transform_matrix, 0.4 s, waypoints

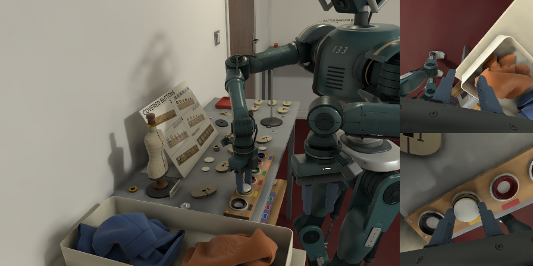R 410 53 48, 0 0 -100, -71 -70 0, 41. L 340 418 213, -1 0 -100, 100 -6 -1, 38. Base. Camera 636 970 661, -9 -91 -40, -99 13 -8
right matrix: 0.701 -0.713 -0.002 0.410 -0.713 -0.701 0.002 0.053 -0.003 0.000 -1.000 0.048; gripper: 0.041
left matrix: 0.061 0.998 -0.009 0.340 0.998 -0.061 0.002 0.418 0.002 -0.009 -1.000 0.213; gripper: 0.038
base: 0.000 0.000 0.000

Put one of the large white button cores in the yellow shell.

right matrix: 0.700 -0.714 0.002 0.410 -0.714 -0.700 0.005 0.053 -0.002 -0.005 -1.000 0.042; gripper: 0.052
left matrix: 0.062 0.998 -0.006 0.340 0.998 -0.062 -0.009 0.418 -0.009 -0.005 -1.000 0.213
